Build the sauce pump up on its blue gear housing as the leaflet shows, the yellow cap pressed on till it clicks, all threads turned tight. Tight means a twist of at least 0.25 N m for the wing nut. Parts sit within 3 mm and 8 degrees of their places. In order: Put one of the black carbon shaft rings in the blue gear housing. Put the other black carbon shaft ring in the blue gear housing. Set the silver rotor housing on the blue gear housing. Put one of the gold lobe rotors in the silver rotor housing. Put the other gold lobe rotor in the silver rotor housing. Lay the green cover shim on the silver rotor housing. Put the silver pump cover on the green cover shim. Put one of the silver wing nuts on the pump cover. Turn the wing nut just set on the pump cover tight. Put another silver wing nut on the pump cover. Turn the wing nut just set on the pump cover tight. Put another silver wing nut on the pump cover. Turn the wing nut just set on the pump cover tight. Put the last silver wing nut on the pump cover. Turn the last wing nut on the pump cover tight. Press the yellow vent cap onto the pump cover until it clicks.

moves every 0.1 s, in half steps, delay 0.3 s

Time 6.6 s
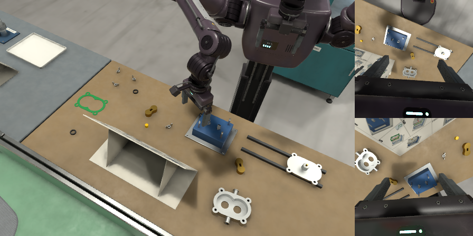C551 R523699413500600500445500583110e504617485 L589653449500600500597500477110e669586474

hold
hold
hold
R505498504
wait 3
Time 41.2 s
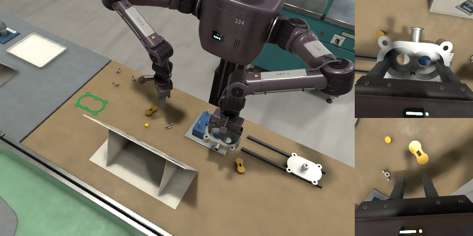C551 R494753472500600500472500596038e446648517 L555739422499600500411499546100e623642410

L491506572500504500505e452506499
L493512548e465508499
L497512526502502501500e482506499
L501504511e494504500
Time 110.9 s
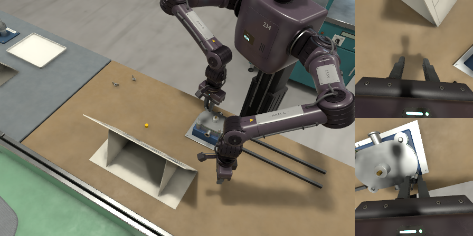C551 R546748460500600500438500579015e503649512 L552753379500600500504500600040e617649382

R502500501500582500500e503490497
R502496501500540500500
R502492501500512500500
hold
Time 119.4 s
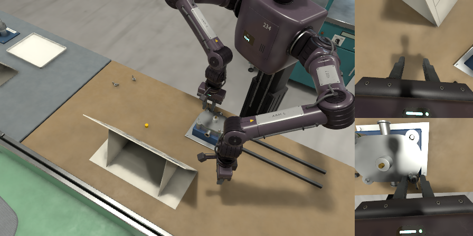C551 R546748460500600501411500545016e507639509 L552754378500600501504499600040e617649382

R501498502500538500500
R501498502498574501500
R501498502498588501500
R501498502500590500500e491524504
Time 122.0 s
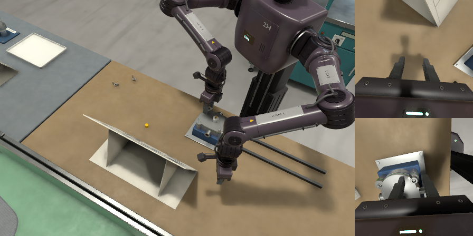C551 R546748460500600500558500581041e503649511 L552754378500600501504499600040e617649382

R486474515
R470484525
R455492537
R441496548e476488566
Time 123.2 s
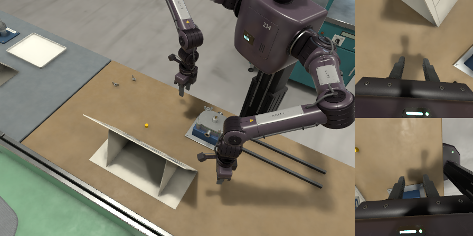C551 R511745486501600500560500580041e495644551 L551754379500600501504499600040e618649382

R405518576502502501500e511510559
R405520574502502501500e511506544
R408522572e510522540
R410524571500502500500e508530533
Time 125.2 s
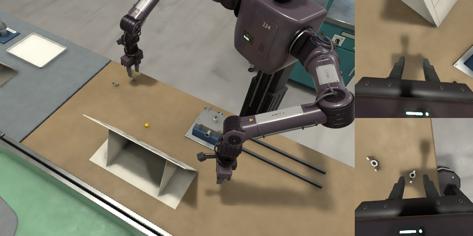C551 R455765528501600500563500578041e498657576 L551753379500600500504500600040e617649382

R502526501
R502512501
hold
R504500501
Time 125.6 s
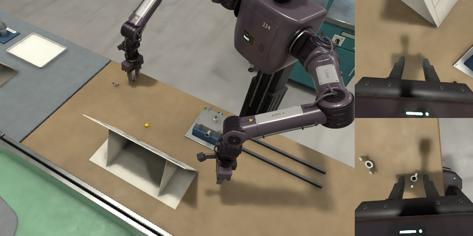C551 R456773527500600500563500578040e497661573 L551754379500600500504500600040e617649382

R502500501
hold
hold
R510476494500492500500
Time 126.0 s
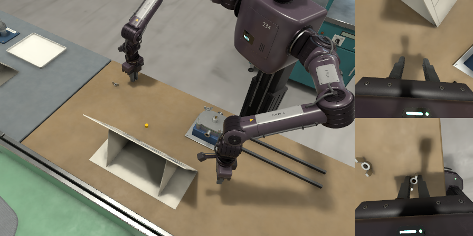C551 R456774527500600500563500578015e497661573 L551753379500600500504500600040e617649382

R523452485500482500500
R551440466500464500500
R578440449500446500500
R592444436502434501500
R596452431502428501500
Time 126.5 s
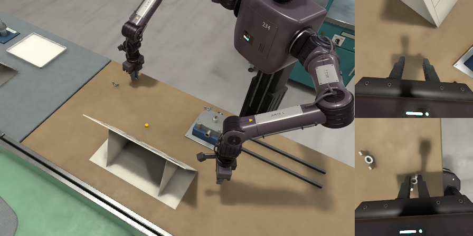C551 R459767525500600500555500584015e498657576 L551754379500600500504500600040e617649382

R598458429501426498500
R600460430501426498500
R601462428501426498500
R602464428500424500500e485472432
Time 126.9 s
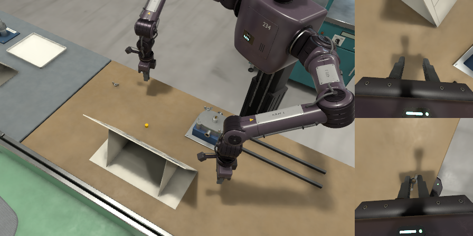C551 R481755509499600500500500600015e498653573 L551753379500600500504500600040e617649382

R602468428500424500500e489464420
R602468428501424498500e492470407
R602470428501424498500e498474402
R602474428501424498500e506478396
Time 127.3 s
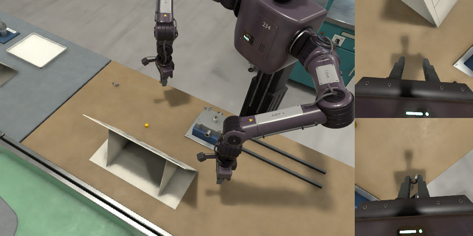C551 R503747493499600500445499583015e495647559 L551754379500600500504500600040e617649382

R602478428499424498500e514482394
R604478429499424498500e526480389
R604480429498424499500
R602484428498424499500
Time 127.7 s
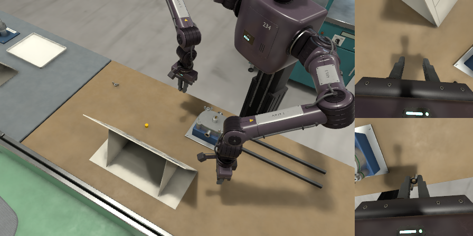C551 R523742479500600501411499545015e496641536 L551754378500600501504499600040e617649382

R603490427500422500500
R602496428500422500500
R599508432499426498500
R589518439499432498500
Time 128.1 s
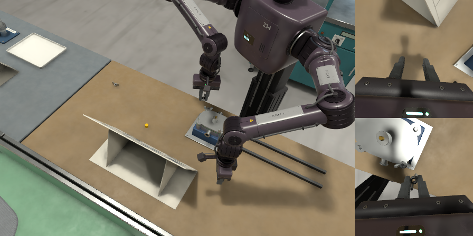C551 R548738460500600501402500481015e506638512 L552754378500600501504499600040e617649382

R565530460498450499500
R535536478498472499500
R515524492
R502506501498498499500
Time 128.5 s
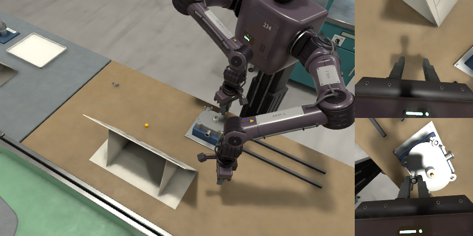C551 R567742447500600501423501436015e520639493 L552754378500600501504499600040e617649382

hold
hold
R503502505
R504504507
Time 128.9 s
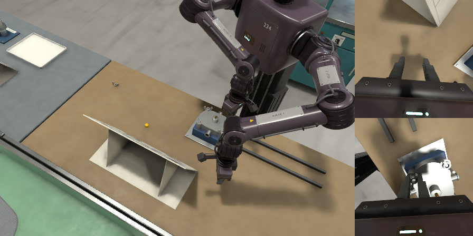C551 R568745445501600500426500432015e522641492 L551754379500600501504499600040e617649382

R506504510
R504506509
R502508509
R500508506502508501500
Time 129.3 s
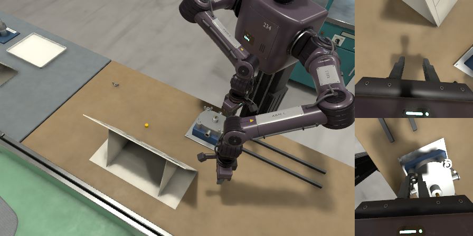C551 R569746446500600500426500433015e522642491 L552754378500600501504499600040e617649382

R501506502502544501500
R501502504500584500500
R501502504500602500500
R501502504500606500500
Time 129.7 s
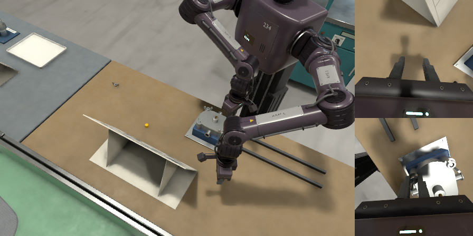C551 R569748446500600501422501438015e522644491 L552754378500600501504499600040e617649382

R501502504500608500500e493524502
R501502504500600500500e498510501
R501498504500562500500
R501494504500522500500
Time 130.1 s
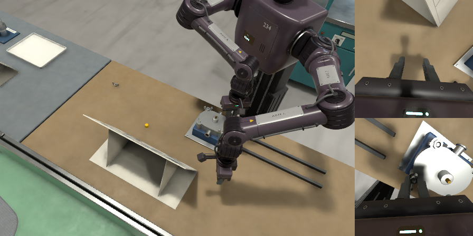C551 R569748446501600500402500518015e519650492 L551754378500600501504499600040e617649382

R501492504
hold
hold
R501492504500502500528
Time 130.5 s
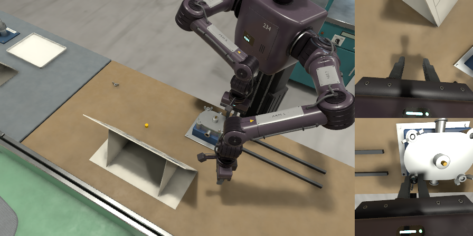C551 R569748446501600500410500544015e519651492 L551754378500600501504499600040e617649382

hold
hold
hold
hold
hold
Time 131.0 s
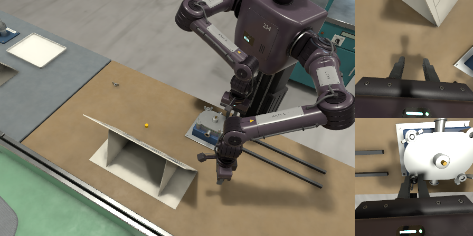C551 R569748446501600500411500545015e518651492 L551754378500600501504499600040e617649382

hold
hold
R502496499
R505488497
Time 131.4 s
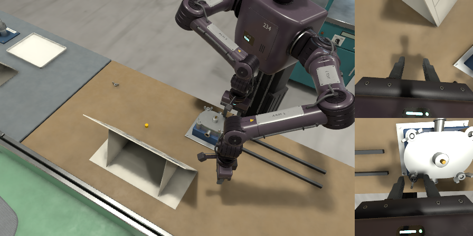C551 R570747447501600500411500545043e518650492 L552753379500600500504500600040e617649382

R515488506499496502500
R532494527499490502500
R546498527500488500500
R550498507500488500500
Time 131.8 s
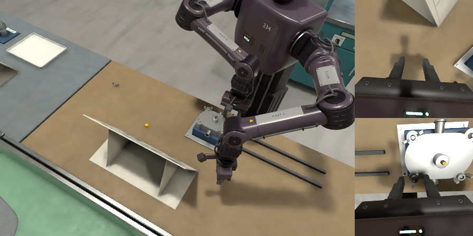C551 R570745446500600500411500545043e519649492 L552754378500600501504499600040e617649382

R539500479500486500500
R520500456499486498500
R497498449499488498500
R473498455498488499500
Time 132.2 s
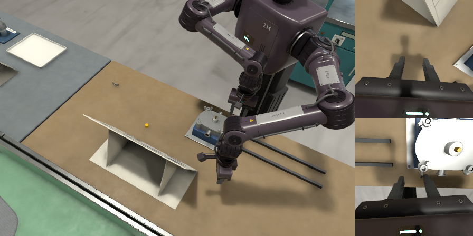C551 R579745449499600500407499536043e525650487 L552753379500600500504500600040e617649382

R459498476500486500500
R451500503500486500500
R461500531498486499500
R477498554498488501500
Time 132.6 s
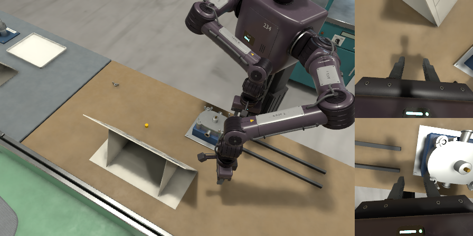C551 R577745439500600500404500527043e527649486 L552754378500600501504499600040e617649382

R502498563499488502500
R525500559502486501500
R541500538502486501500
R551500510500488500500
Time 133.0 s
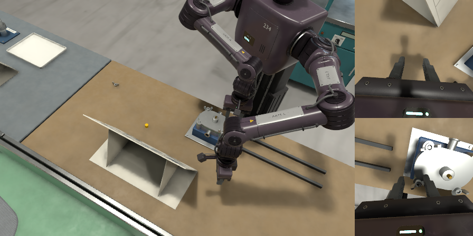C551 R571745445500600500401500517043e520647492 L551754378500600501504499600040e617649382

R545498481500488500500
R530498458501486498500
R505498450501486498500e525490484
R482498454499486498500
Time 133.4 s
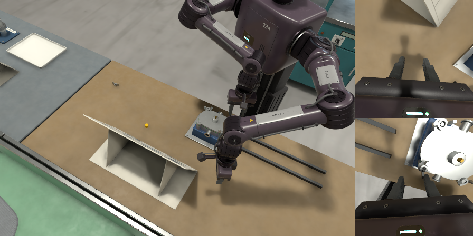C551 R578746451499600500400499507043e525648488 L551753379500600500504500600040e617649382

R462498473498488499500
R450500501498488499500
R453500527498488499500
R469500552500486500500
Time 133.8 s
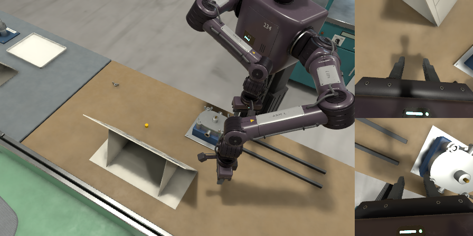C551 R577746441500600501400500496043e527646486 L552754378500600501504499600040e617649382

R495500563499486502500
R519498559499488502500
R539498538500488500500
R549500511502486501500
